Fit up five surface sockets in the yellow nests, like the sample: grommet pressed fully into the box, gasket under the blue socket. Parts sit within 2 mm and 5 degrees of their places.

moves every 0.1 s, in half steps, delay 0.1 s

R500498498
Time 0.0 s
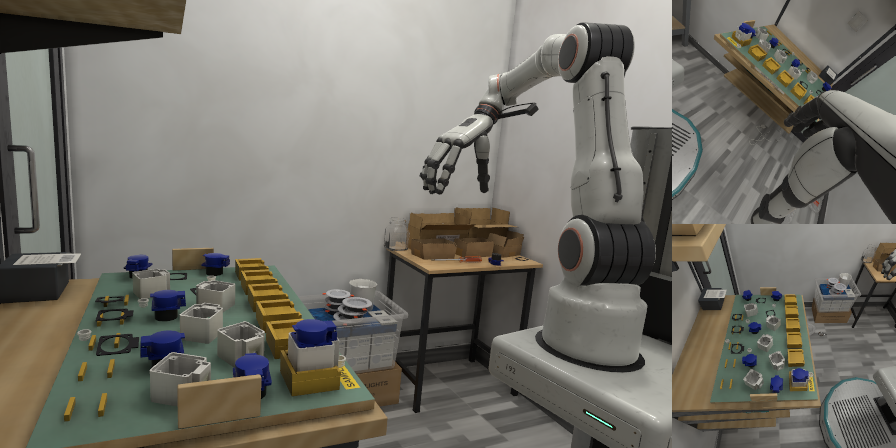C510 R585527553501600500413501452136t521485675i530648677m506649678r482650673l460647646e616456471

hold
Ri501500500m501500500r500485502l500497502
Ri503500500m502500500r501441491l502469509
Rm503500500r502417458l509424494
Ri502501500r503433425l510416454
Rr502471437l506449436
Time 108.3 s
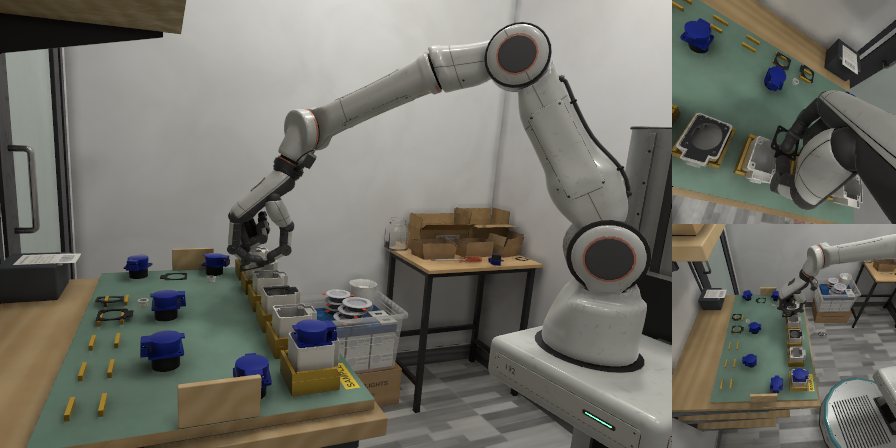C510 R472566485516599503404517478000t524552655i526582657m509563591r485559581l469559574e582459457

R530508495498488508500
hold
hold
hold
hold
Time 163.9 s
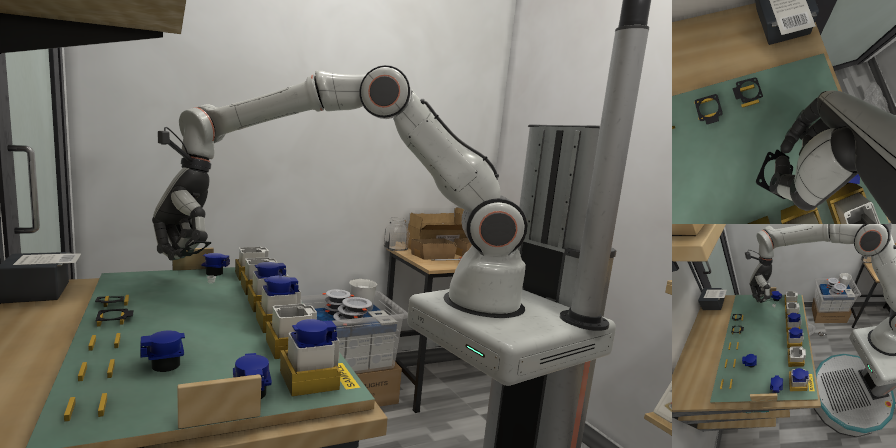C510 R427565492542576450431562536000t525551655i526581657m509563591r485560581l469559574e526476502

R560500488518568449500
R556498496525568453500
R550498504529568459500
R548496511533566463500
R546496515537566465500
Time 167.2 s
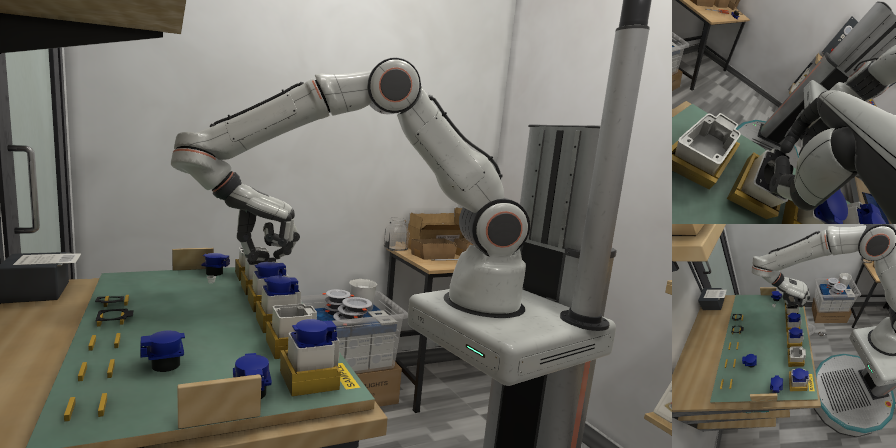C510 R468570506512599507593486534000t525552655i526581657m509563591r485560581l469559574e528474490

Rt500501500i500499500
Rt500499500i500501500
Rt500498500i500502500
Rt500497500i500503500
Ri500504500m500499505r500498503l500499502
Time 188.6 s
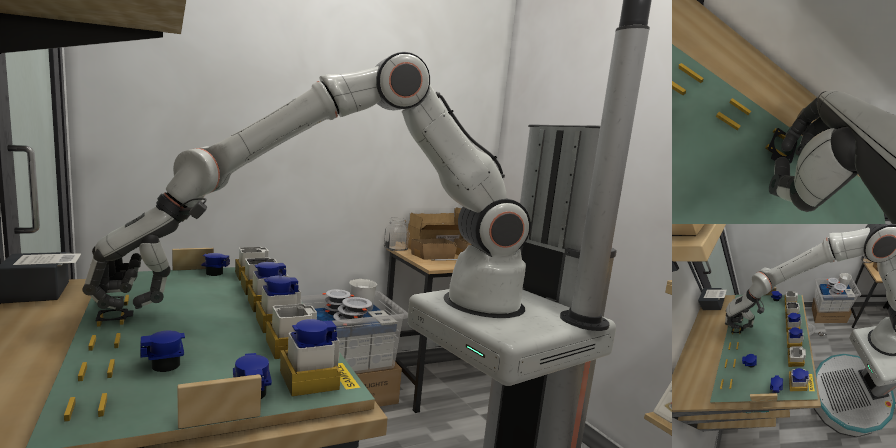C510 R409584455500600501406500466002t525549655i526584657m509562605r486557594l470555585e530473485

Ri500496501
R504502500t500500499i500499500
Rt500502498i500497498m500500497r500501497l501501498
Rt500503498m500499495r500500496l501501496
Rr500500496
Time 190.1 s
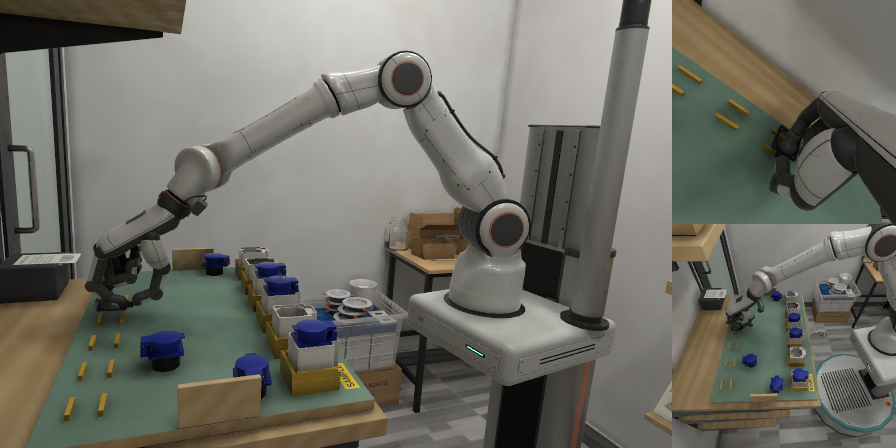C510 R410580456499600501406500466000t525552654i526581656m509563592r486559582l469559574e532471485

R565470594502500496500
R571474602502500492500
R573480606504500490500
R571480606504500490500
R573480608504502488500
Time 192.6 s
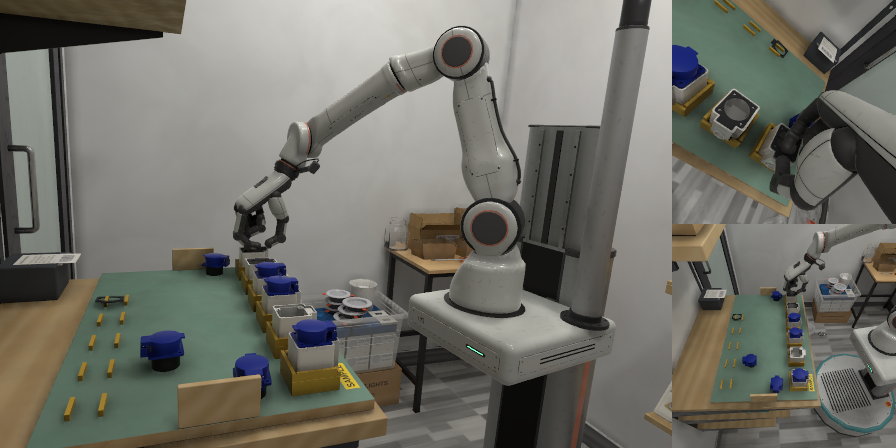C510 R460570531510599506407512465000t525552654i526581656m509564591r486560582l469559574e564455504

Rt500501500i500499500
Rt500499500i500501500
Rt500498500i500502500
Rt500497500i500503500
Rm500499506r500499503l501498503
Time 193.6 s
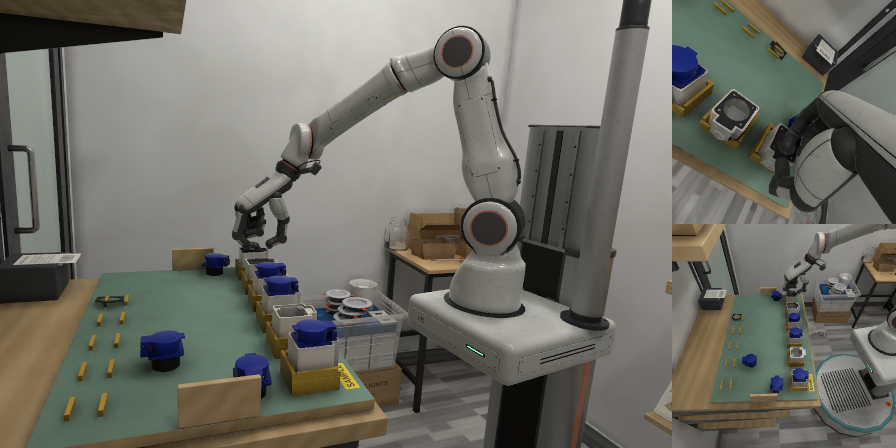C510 R460570531509599505407510465003t525548654i526585656m509562603r486559587l469557579e565455504

Rm500500502r500500503l501500502
Rr500500503l500500502
Rr500500503l500500502
R500488498r500499502l501500502
R500476498t500501500r500499502l501499502
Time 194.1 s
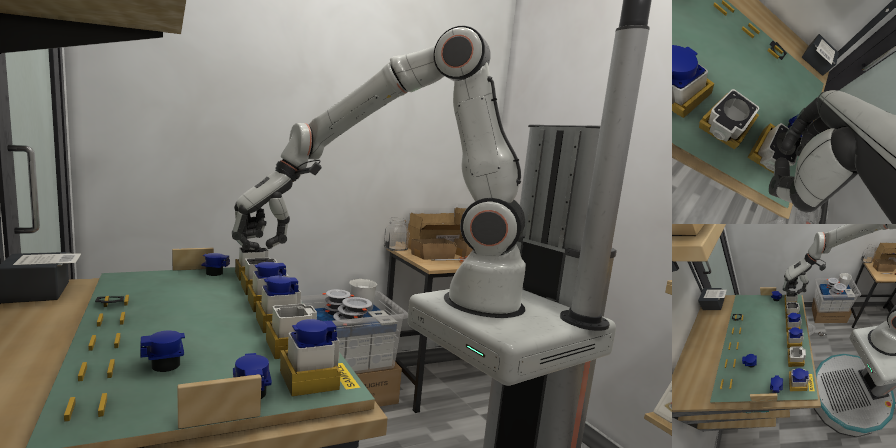C510 R460570531509599505407510465004t525548654i526585656m509562605r486558592l469556583e565455504

R494474492500502500500
R481478483498504496500
R453486457494508486500
R426496432489516478500
R420506424491526470500
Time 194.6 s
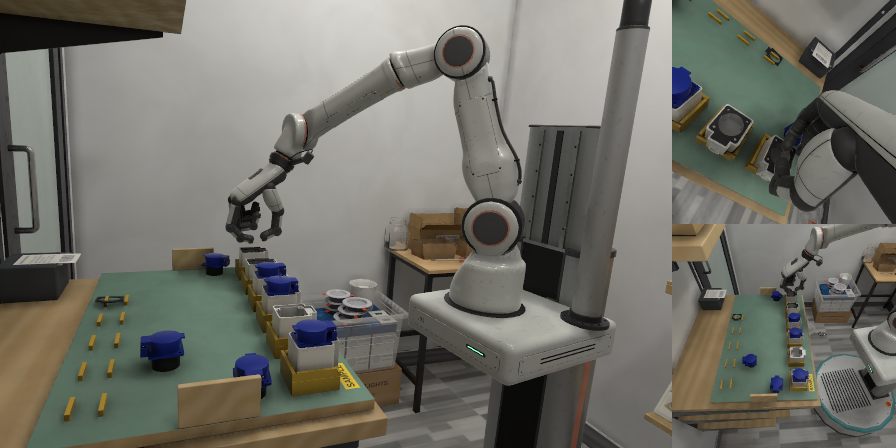C510 R453565524515599501406515470003t525549654i526585656m509562605r486557594l470555585e558457504

R428508434493534466500
R432512438499542468500
R432516440507550472500
R430518438513554476500
R430518438520558483500
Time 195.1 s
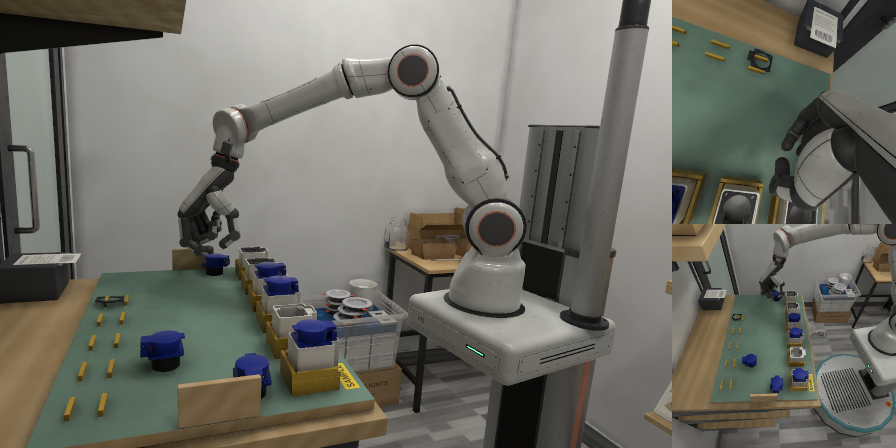C510 R434568506542590489410543506003t525549654i526585656m509562605r486557594l470555585e533469500

R432518438526560491500
R434514436528562503500
R434512434530564511500
R436508434529564521500
R440508434527562529500
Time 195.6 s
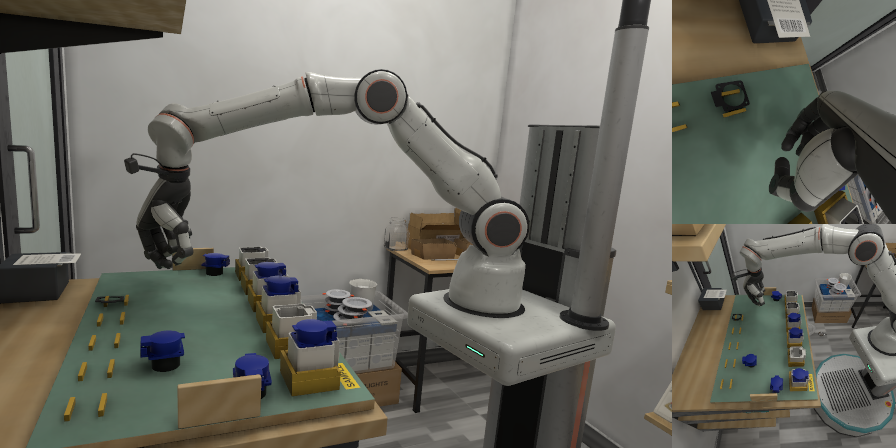C510 R417572491538592486429538559003t525549654i526585656m509562605r486557594l470555585e521481490

R440508428525556531500
R431514416521548531500
R436524424513534526500
R452534443506518516500
R473528469502508508500
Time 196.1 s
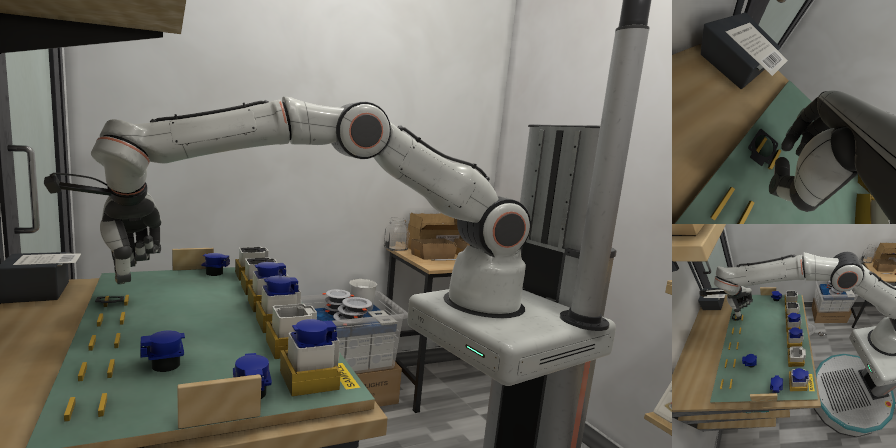C510 R396577470505600494462508592003t525549654i526585656m509562605r486557594l470555585e509502471

R490514488500502504500
R498500498
hold
hold
hold
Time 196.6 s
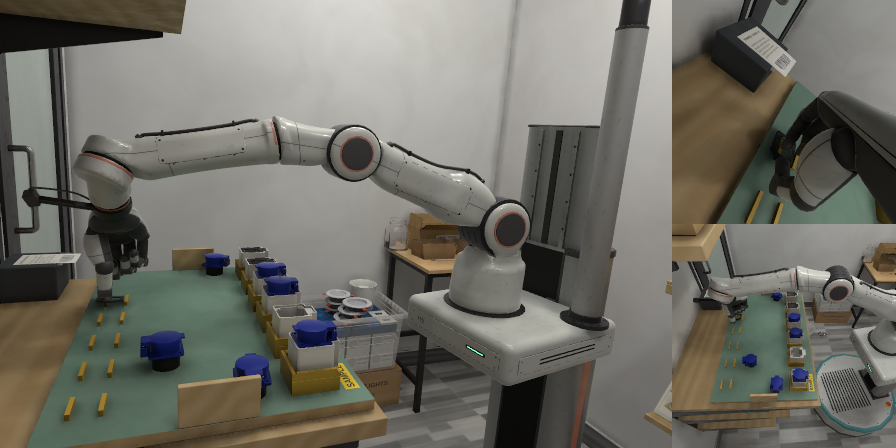C510 R393580467502600494463506593003t525549654i526585656m509562605r486557594l470555585e508506470

hold
R502496504
hold
R504498502
hold
hold
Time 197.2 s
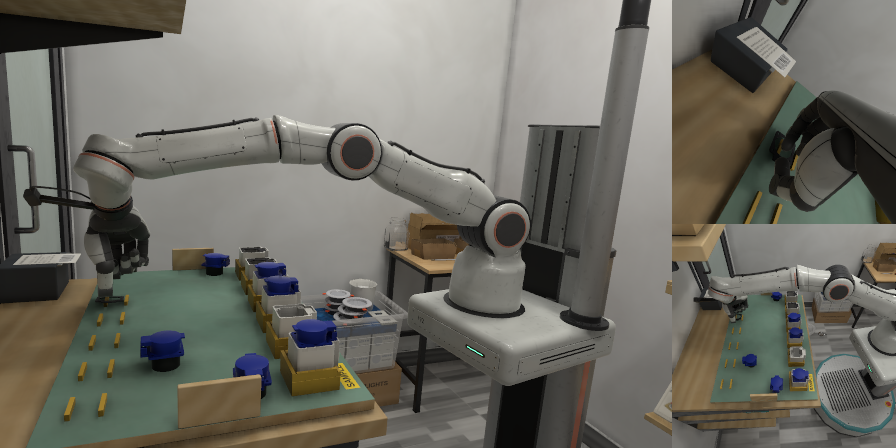C510 R394580467502600494463506593003t525549654i526585656m509562605r486557594l470555585e508505471

R502516500500500502500
R502530500498502504500t500502500i500498500
R502524500498502504500t500504500i500495500
R502504500t500504500
Rt500504500i500496500
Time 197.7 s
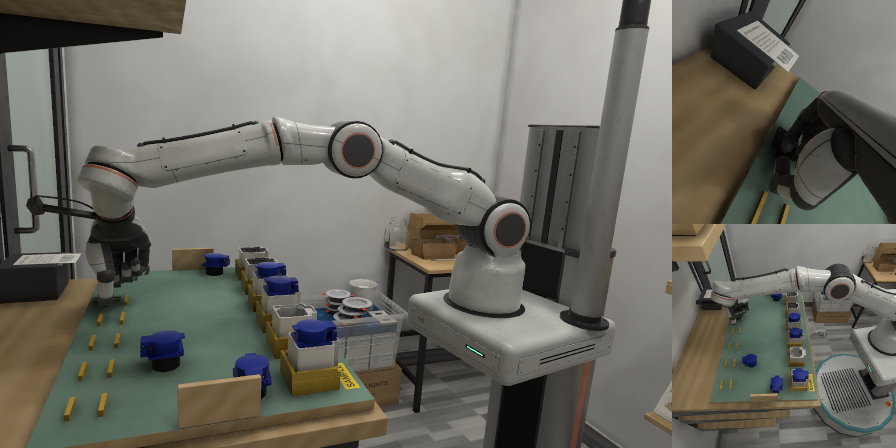C510 R393584467500600493464506593000t525552655i526582656m509562605r486557594l470555585e509504471

Rt500500499i500499499
Rt500502498i500497498m500500497r500500497l501501497
Rm500499495r500500496l501501496
Rt500503499i500497500r500500496
Rm500500495r500500496l501501496
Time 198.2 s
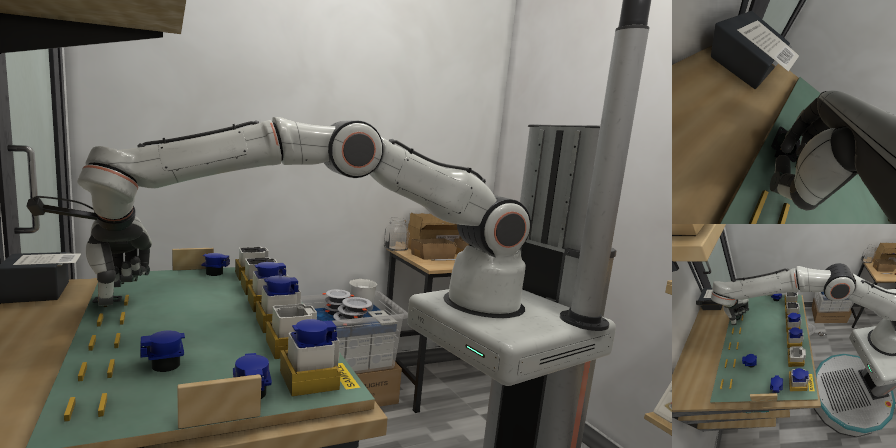C510 R393584467500600494464506593000t525552654i526581656m509561601r486557590l470556581e509504471

Rm500500495r500500496
Rm500500496r500501496l500501497
R502498500i501497499m500500496r500501496l500501497
R502486500
R504474500500498500500t500504499m500501497r500501497l500501497
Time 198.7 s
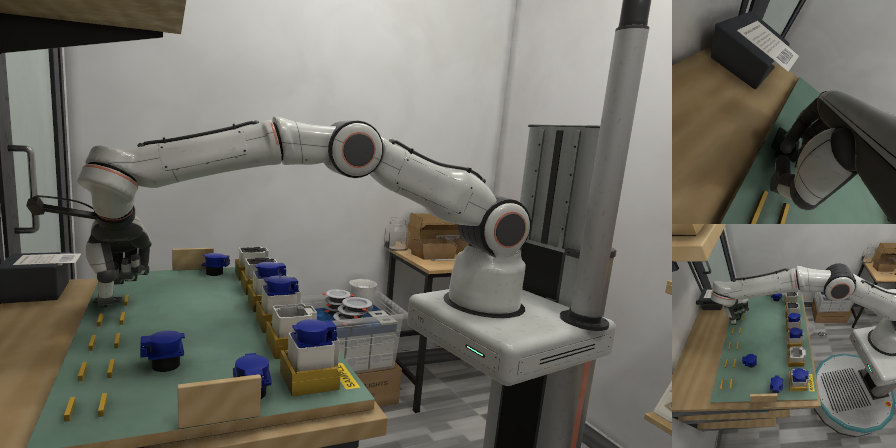C510 R394584467500600493464506593000t525552654i526580657m509561595r486558584l470558576e509504471

R508468500
R520472495500496500500i500496498m500502498r499502498
R542476489500492500500
R561478480502486500500
R573478478502482500500
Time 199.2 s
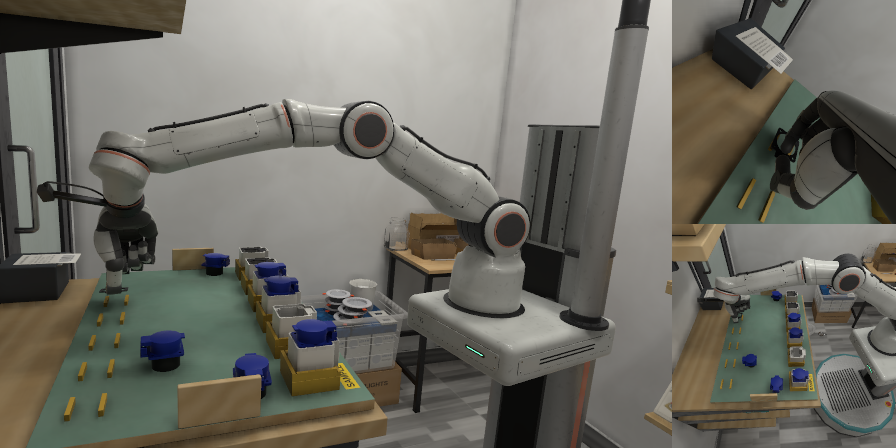C510 R401577464500600494457506590000t525553655i526580657m509564591r486560582l469559574e517490471

R579482476502474500500
R587484473500464498500
R595488471502456498500
R603486469502448498500
R609486467502440498500
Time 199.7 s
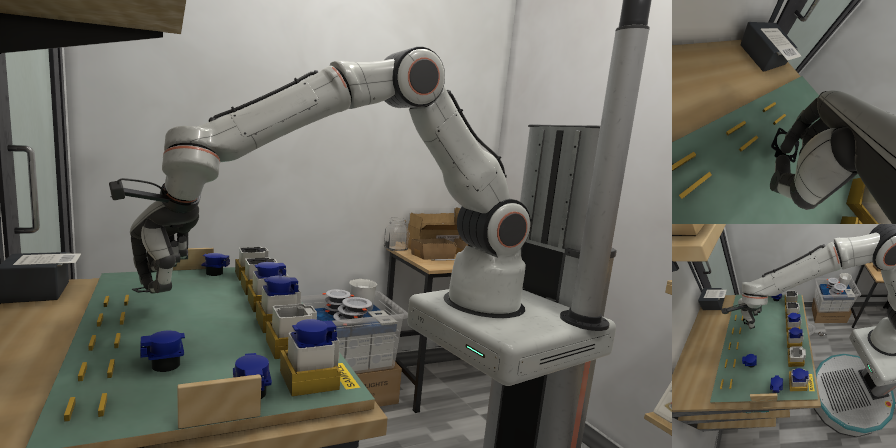C510 R425573457502600497428504569000t525553655i526580657m509564591r485560582l469559574e540467474

R615484465502436498500
R623484462502434498500
R625482462502432498500
R623484462502432498500
R625484462502432498500
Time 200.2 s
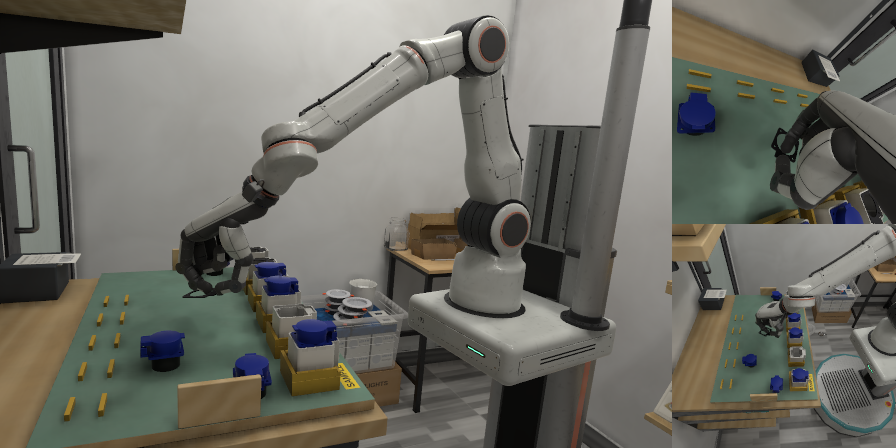C510 R458569447502600502401502513000t525553655i526580657m509564591r485560582l469559574e570453485

R623484462502434498500
R621484464500444498500
R617486464498456498500
R601498469498470496500
R573510476500482496500
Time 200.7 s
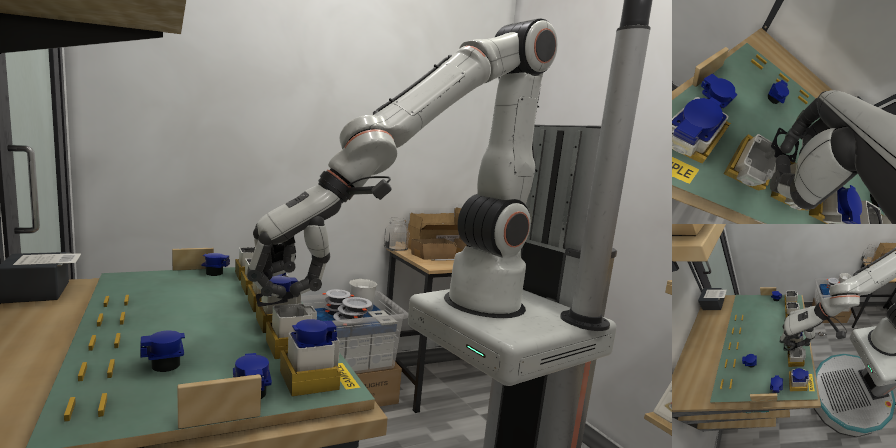C510 R487566438498600505405500469000t525553655i526580657m509564591r485560582l469559574e593451496

R544514485
hold
R500502500498500496500
hold
hold
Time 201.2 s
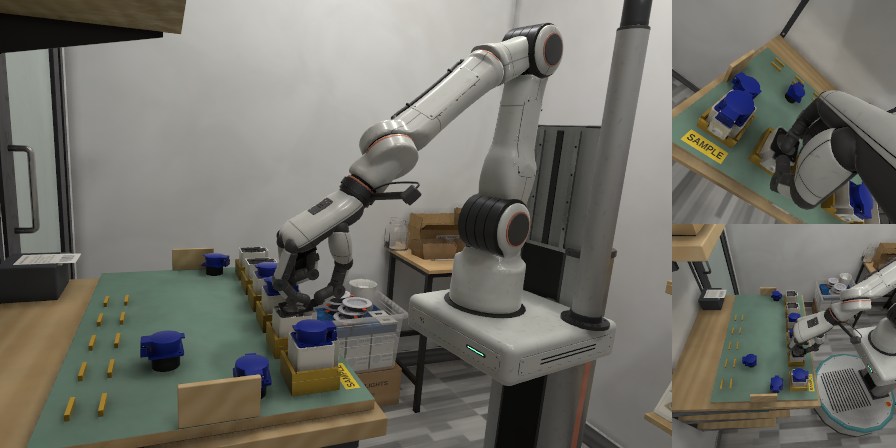C510 R494568436499600505407501463000t525553655i526580657m509564591r485560582l469559574e598452500

R500498500
hold
hold
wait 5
R498500500
hold
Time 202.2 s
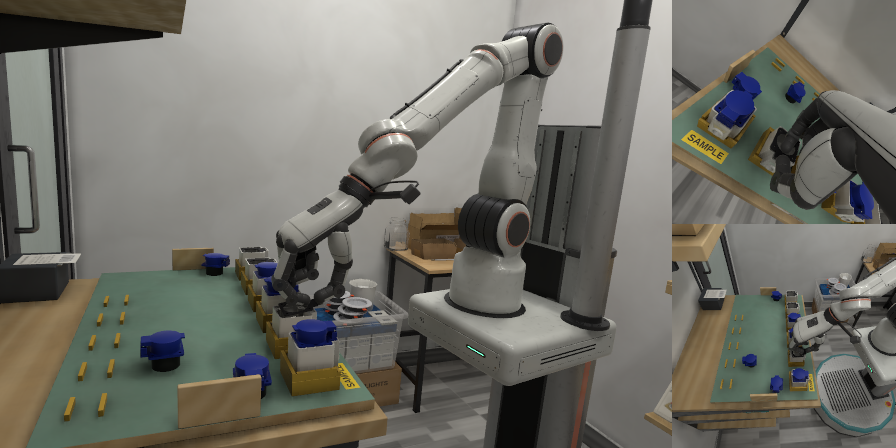C510 R494568436500600504407502463000t525553655i526580657m509564591r485560582l469559574e598452500

hold
hold
R500488502
R498478502
R486474502
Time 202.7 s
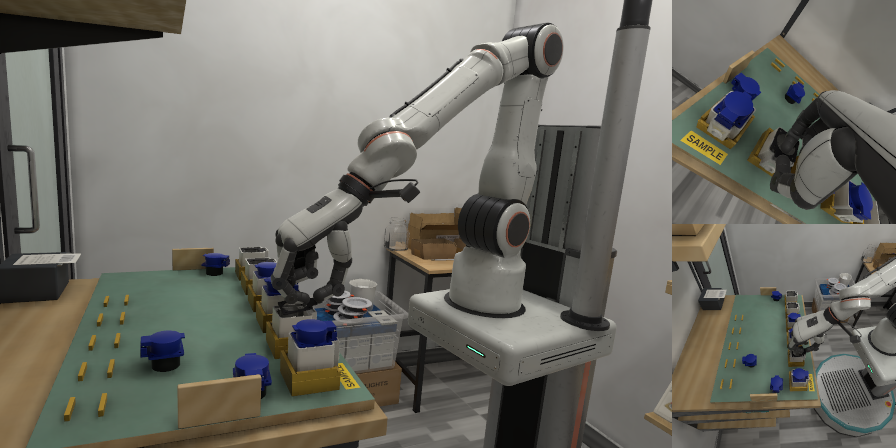C510 R494566436500600504407501463000t525553655i526580657m509564591r485560582l469559574e598452500

R468486507
R426506512
R390524517498500500500
R373538522496500500500
R379546524496500502500
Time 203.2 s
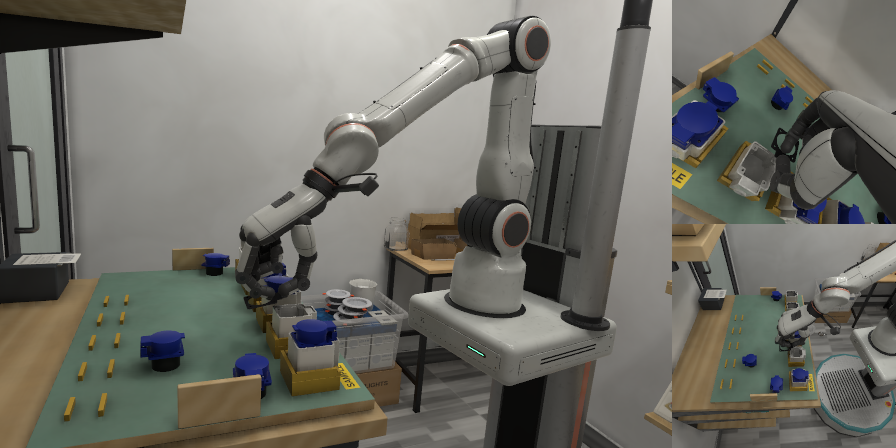C510 R473568438502600503407503463000t525553655i526580657m509564591r485560582l469559574e582451490

R403558519496500504500
R434568514496500506500
R464568511
R486560506
R498538504
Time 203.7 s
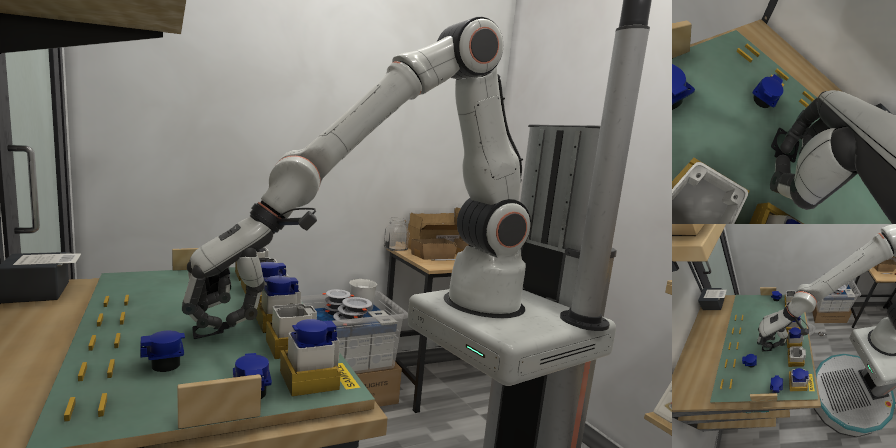C510 R456585441501600501407501462000t525553655i526580657m509564591r485560582l469559574e560456484

hold
hold
hold
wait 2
R502498500t500502499i501498499
Rt500501500i500499500
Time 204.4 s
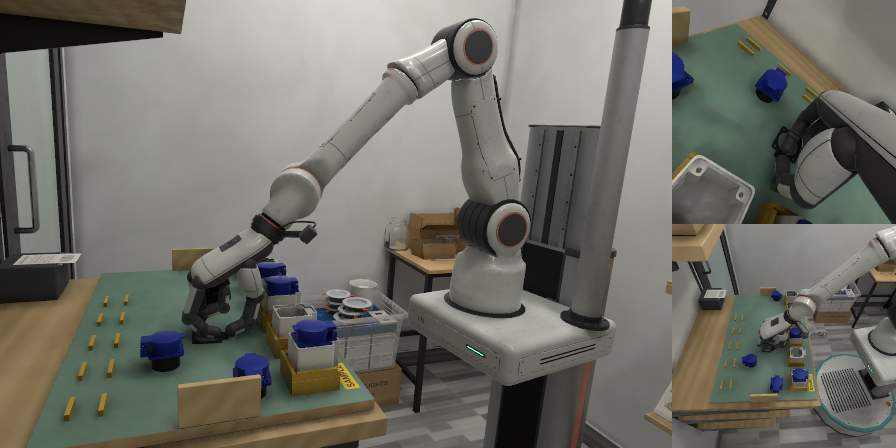C510 R456587441499600501407500463000t525553655i526580656m509564591r485560582l469559574e560456483

R502496500t500499500i500501500
R500494500t500498500i499502500
R500486500t500497500i500503500
R502478502t500496500i500504500m500500501r500499501l500499501
R502474502t500491500i499509500m500500503r500497504l500500504
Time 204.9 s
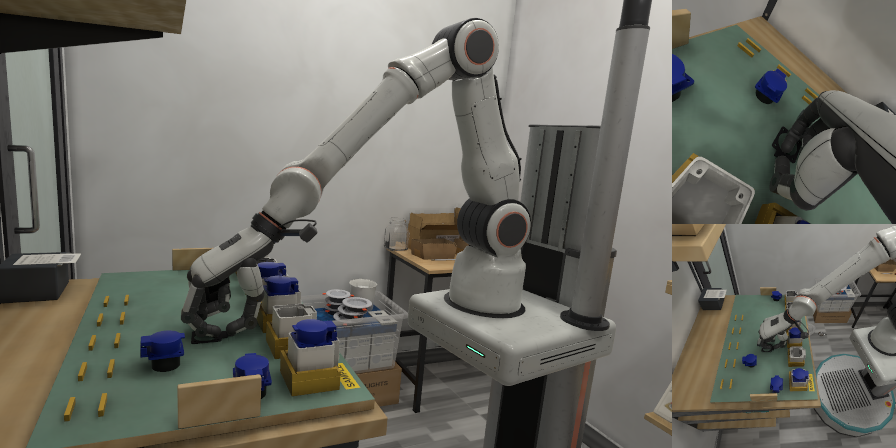C510 R456586441499600501407500463000t525551655i526582656m509564591r485560582l469559574e560456484

R502478502t499487501i498513500m500500508r501496505l501497507
R500486500t498484502i497516501m500500509r500499508l501499505
Rt495484510i497516511m500499508r500500507
Rt496487515i498514517m500499506l500500502
Rt499490514i499508513r500500503l500500502
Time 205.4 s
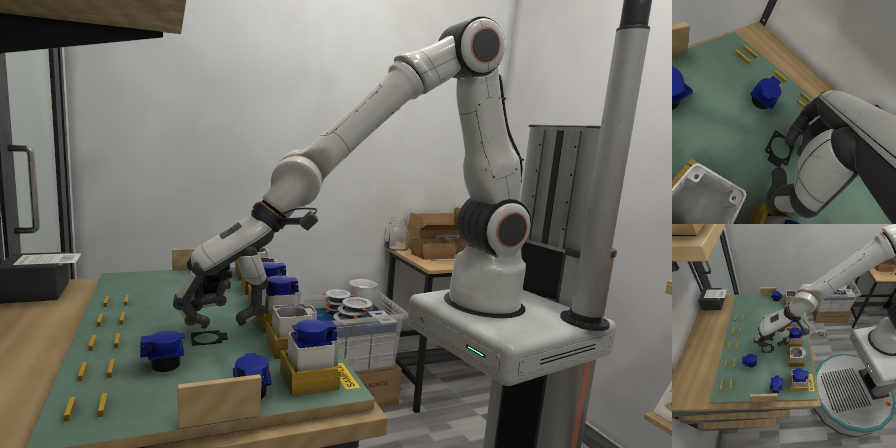C510 R456581441499600501407500463032t522530662i522605665m509563603r486557591l469557581e563455484

Rt500490507i500503505l500500502
R504502502t498496501l501500502
R504500502t496499498
R502488502t497502497l501499501
R500474500t501502498i500497495l500499501
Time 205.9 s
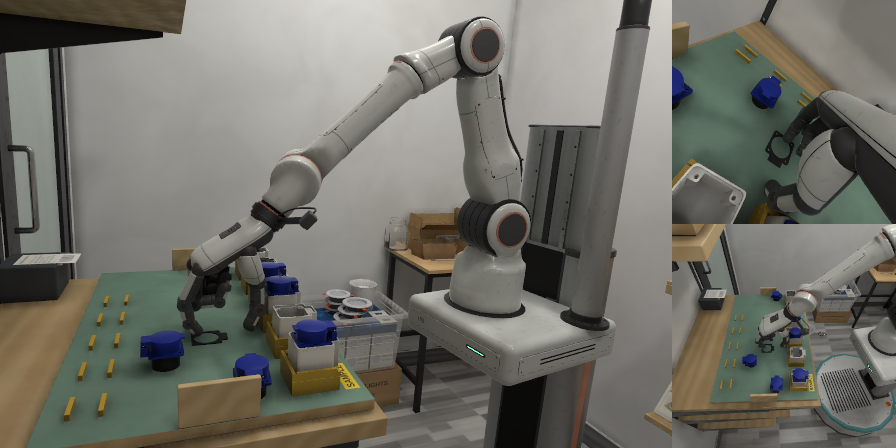C510 R456581441500600501407500463044t519521672i522611673m509562605r486557594l470557583e563455485

R502470500t503507494i501492485
R502474500t505514485i502489485
Ri502490490
R500494502t502508491i501490497
Rt501505497i501494499
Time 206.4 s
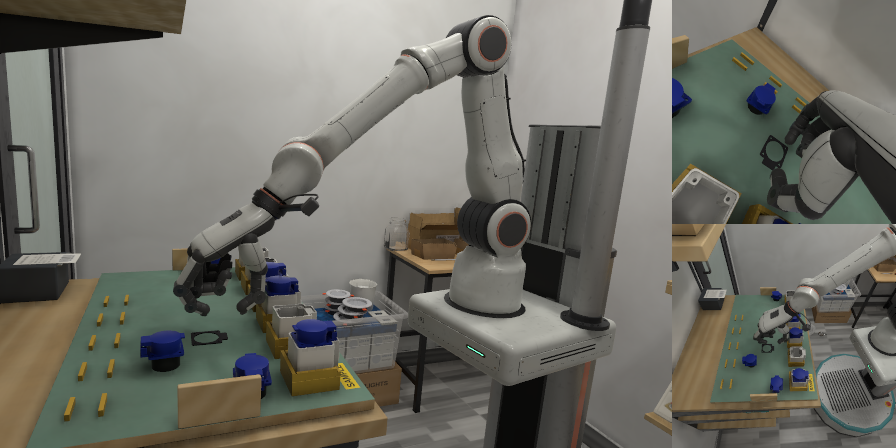C510 R456576441499600501407500463022t523536656i524597657m509562605r486557594l469556584e566454486

Ri501495500
Rt501503500i501495500
Rt500503500
hold
Rt500503500
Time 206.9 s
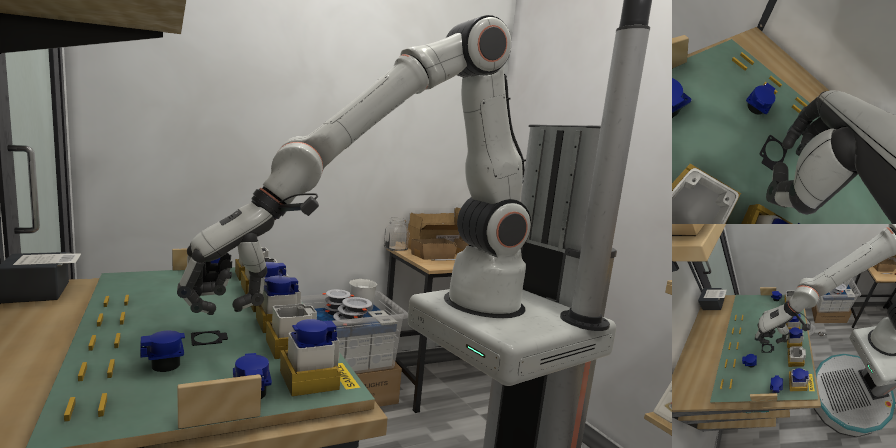C510 R456575441499600501407500463012t524542654i525588657m509562605r486557594l469556584e566454486

Rt500503500
R502512500500504500500t500503500i500496500
R502538500498508500500t500504500
R502548500498508500500t500504500
R502528502t500501499i500498499
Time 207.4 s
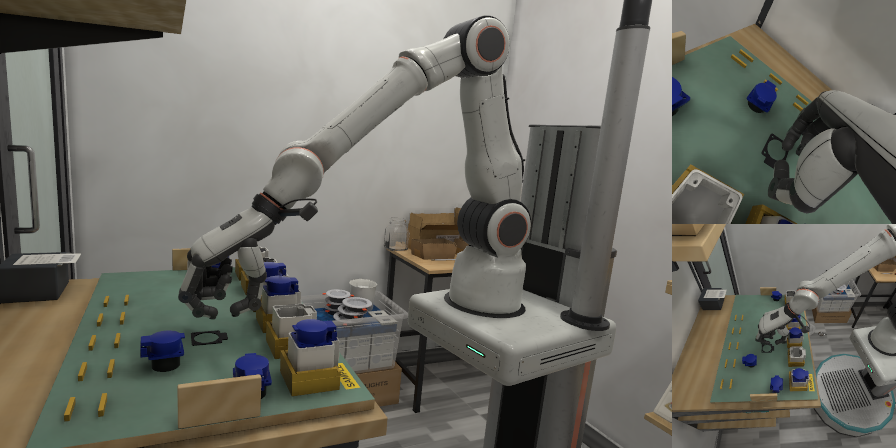C510 R456581441500600500406500466006t524547655i525585657m509562605r486557594l469556584e563455484

Rt500499500i500499500
Rt500499500i500499500
Rt500502500i500497499m500500498r500501498l501500498
Rt500502500i500501500m500500501r500501500l501500500
R500500500i500501500r500500501
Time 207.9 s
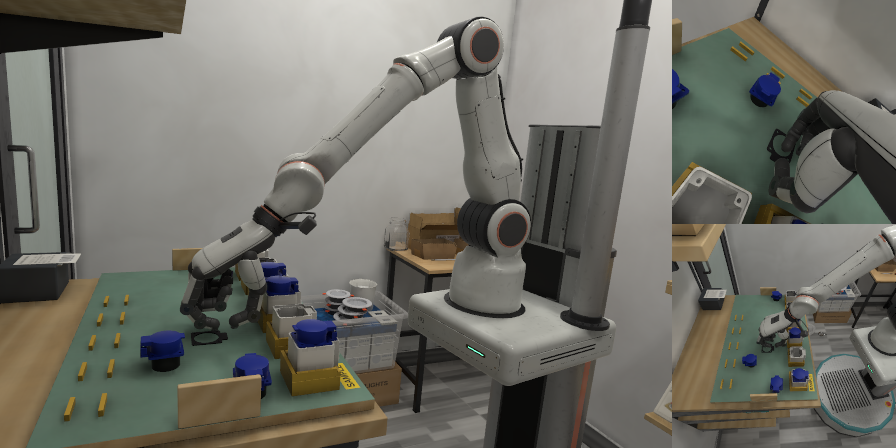C510 R457583441499600500406500467003t524548654i526583656m509562604r486557593l470556583e562455484

R500514500
R500528502
R502524502
hold
hold
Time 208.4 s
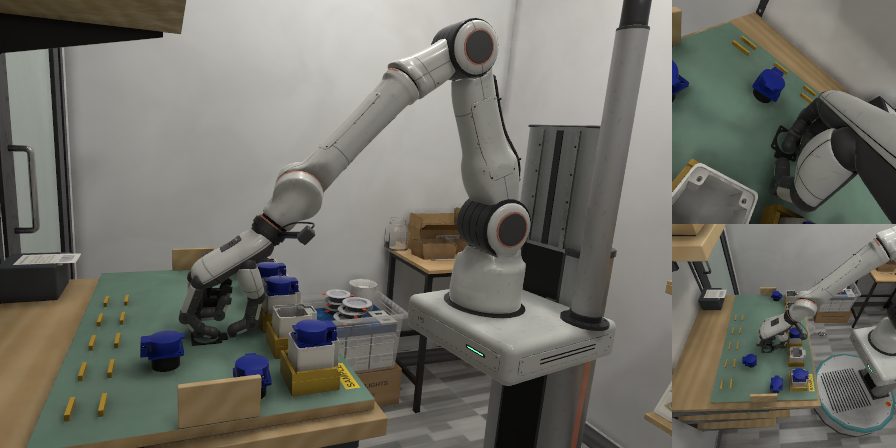C510 R456587441499600500406499467003t524549654i526584656m509562606r486557594l470556584e560456483

Rt500502500i500499501
Rt500505500i500496501
hold
Rt500504500i500496500
Rt500500499i500499499m500500499
Rt501502498i501497498m500500496r500501497l500500498
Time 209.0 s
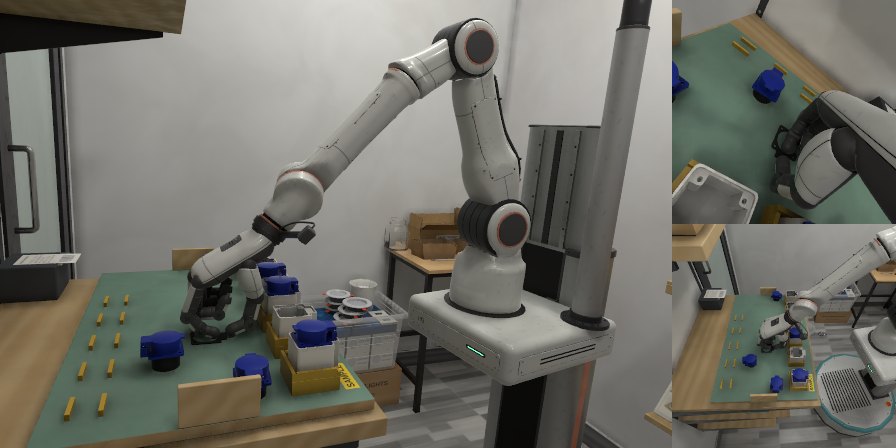C510 R456587441499600500406499467000t524552655i526582657m509562606r486557594l470556584e560456483

Rm500499495r500500496l501500496
Rt500503498m500500495r500500496
Rt500503499m500500495r500500496l501501496
Rm500500496r500500496l500501496
Rm500500496r500500496
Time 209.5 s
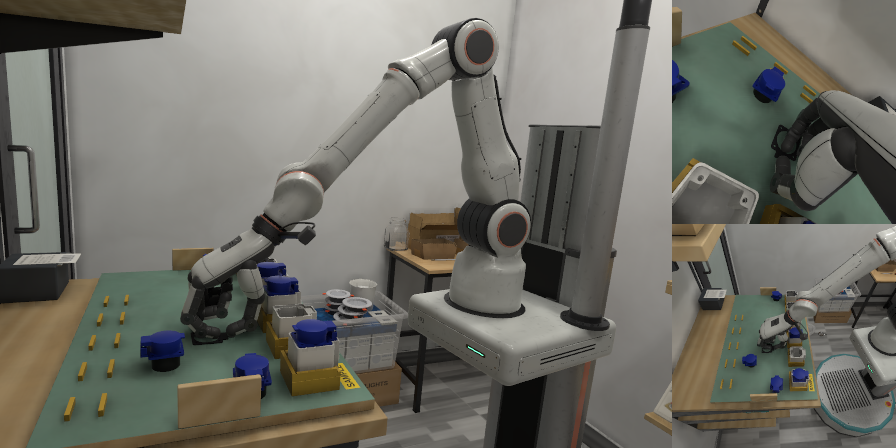C510 R456587441499600500406499467000t524551654i526581656m509562598r486557588l470556579e560456483

R502498500m500500496r500501496l500501497
R502478502
R502452502502502500500m500501497r499501497l500501498
R518422499502502498500
R540408495504500492500r499502498l500501499
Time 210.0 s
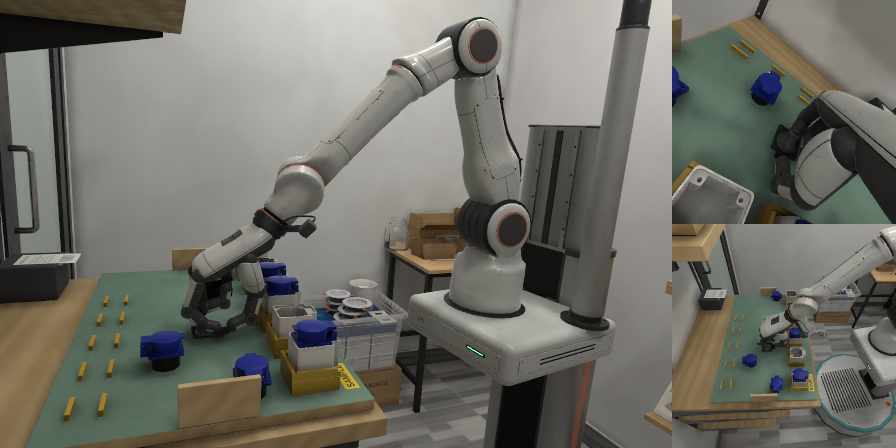C510 R457583441499600500405500468000t524552654i526581656m509562593r486558583l470558575e563455484

R574424490504500490500
R602452485504502488500
R616476484504502488500
R616486484504502488500
R598500489504502488500
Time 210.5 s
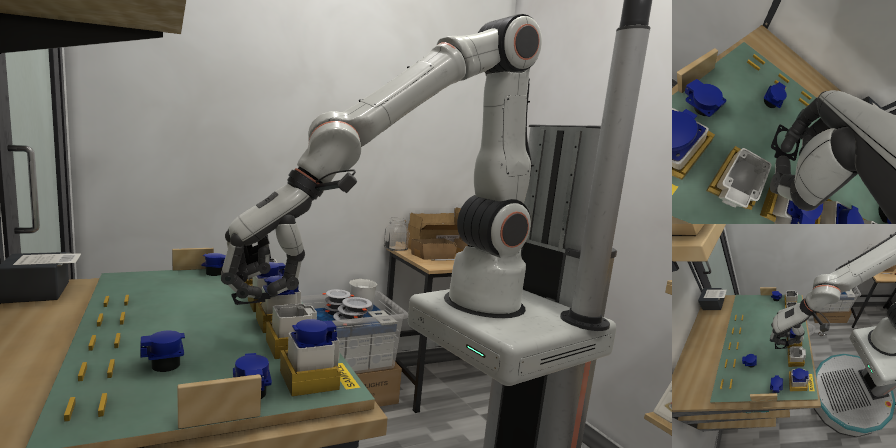C510 R478566438506600503405507469000t524552654i526581656m509563592r486560582l469559574e585451492

R572512492
R540512495
hold
hold
hold
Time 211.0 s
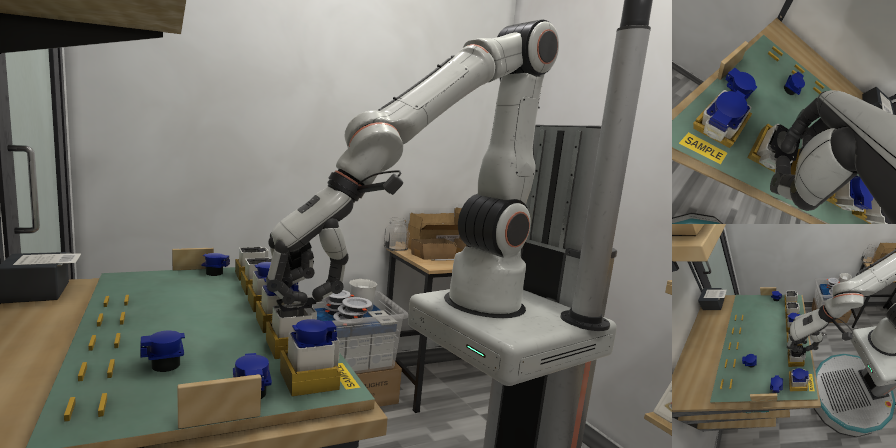C510 R494567437511599505405512470000t524552654i526581656m509563592r486560582l469559574e594451497

hold
R500508500500500498500
R500514500t501504499i500498500
R500512500
R500506502
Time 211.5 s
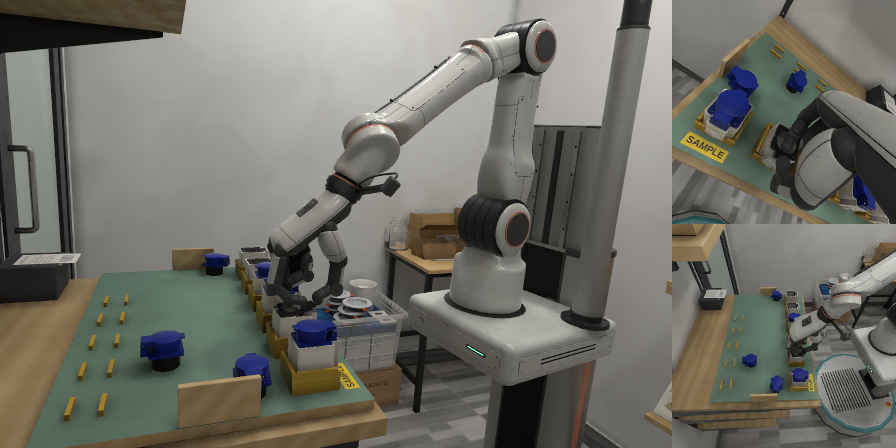C510 R494569436512599505405513470000t524552654i526582657m509563592r486560582l469559574e592451496

R496504500t501504498i500496498
R494502500
R496500500500502502500
R500500500498502504500t500503498i500497499
Rt500501500i500499500
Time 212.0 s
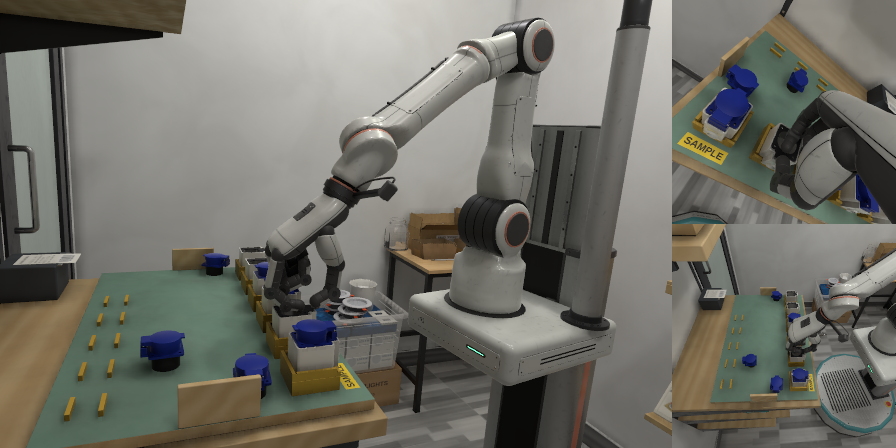C510 R493570436511599505405512471000t525552655i526581656m509563592r486560582l469559574e591451495

Rt500499500i500501500
Ri500502500
Rt500498500i500503500
Rt500497500
Rm500499503r500499503l500499502
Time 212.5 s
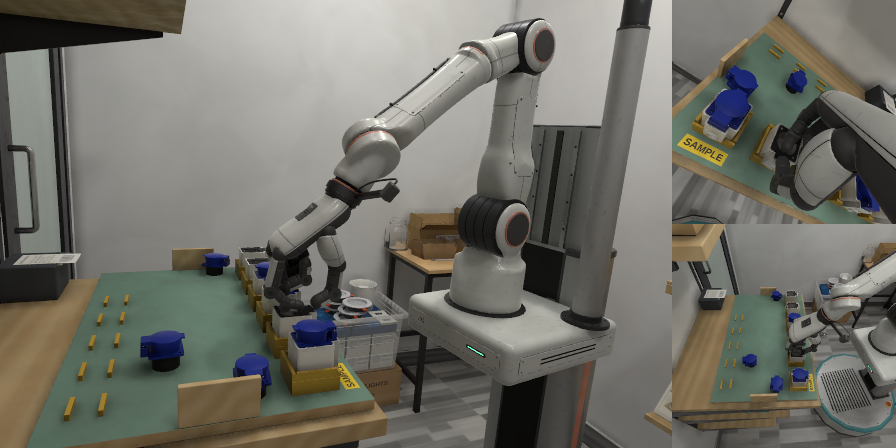C510 R493570436511599504405511471001t524551655i526583657m509563592r486560582l469559574e592451496

Rm500499508l501498505
Ri499501500m499500509r501496505l500499505
Rm499500508r501497505l500501504
Rm500500503r500498504l500500504
Rm500500503r500500503
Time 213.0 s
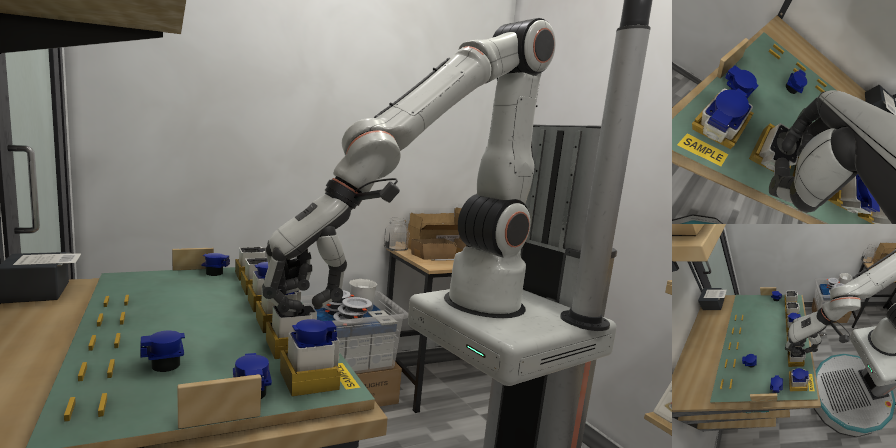C510 R493570436511599504405511471004t524548655i525586657m509562601r486556588l469558580e592451496

Ri500499500m500500503r500500503
R500496502l501499501
R500480502r500501502l501499501
R500464502l501499501
R500454500r499501502l500499501
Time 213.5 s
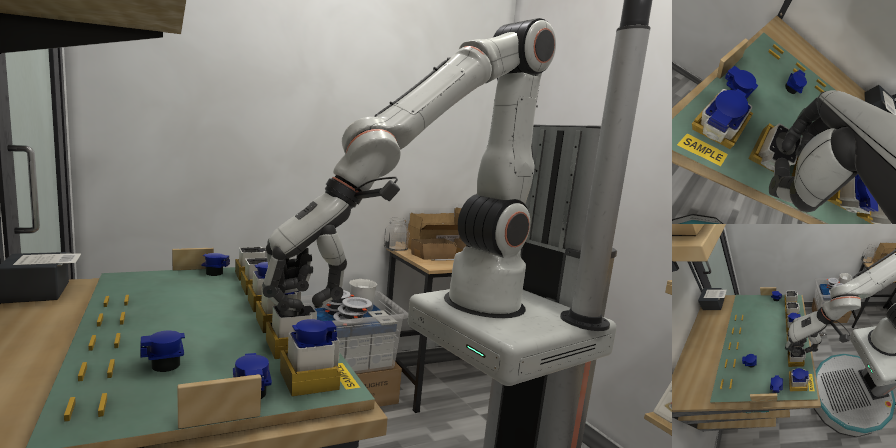C510 R493568436510599504405511471004t524548655i525586657m509561605r486556592l470556583e594451497

R500456500
R500470500l500500501
hold
hold
hold
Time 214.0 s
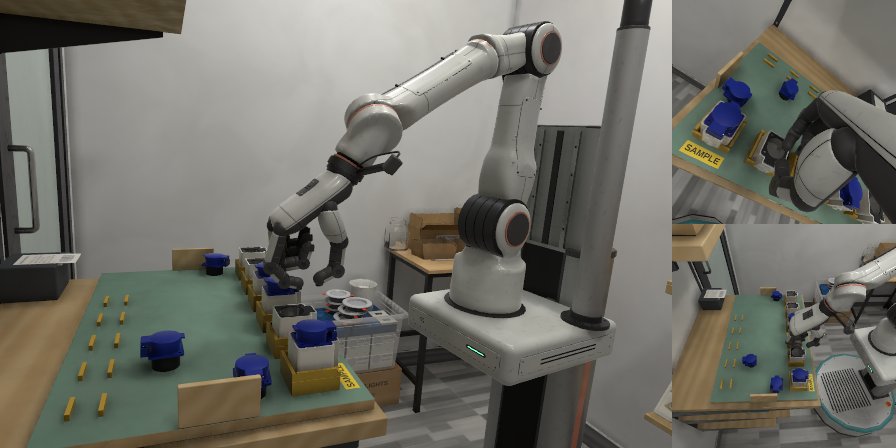C510 R493560436510599504405511471004t524548655i525586657m509561605r486557594l469556585e596452498

Rt500499501i500502502m500500501
Rt500490510i498515514m499501513
Rt500471521i499536521m497520548
Rt500453520i504551516m498551566
Rt500455510i509542504m498579552
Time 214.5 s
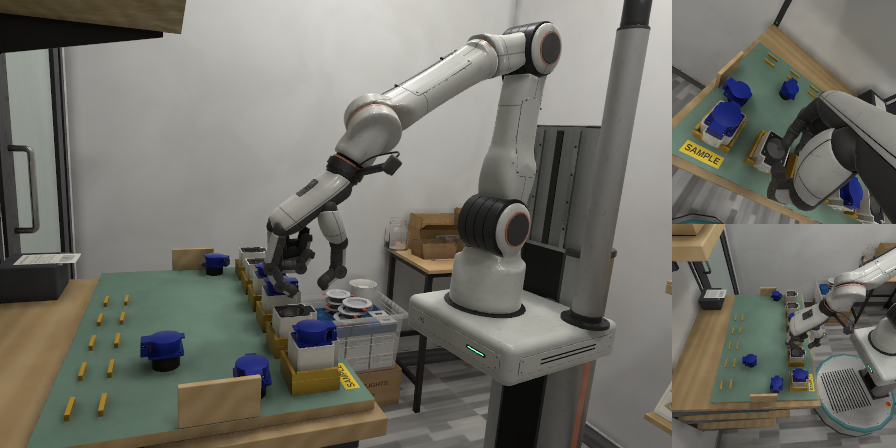C510 R493560436511599504405511471045t524527673i523615677m507570642r486557594l469556585e596452498

Rt497469499i508518499m502556522
Rt497484497i505508498m503535502
Rm502515499
Rm501509499
Rt500502501i501500500m501500500
